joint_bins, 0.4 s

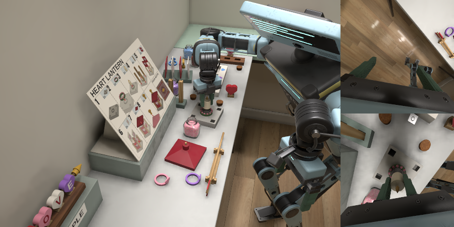R joints 116 48 -77 124 -89 99 -22, 424 -196 80, -1 0 -100, -99 -14 1, 31. L joints 21 115 31 105 119 -99 26, 418 436 268, 0 0 -100, 0 -100 0, 110. Torso joints 312. Base. Camera 803 856 889, -16 -77 -61, -97 22 -3

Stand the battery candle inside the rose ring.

122 130 125 129 121 124 126 65 128 128 128 128 128 128 128 255 128 128 128 128
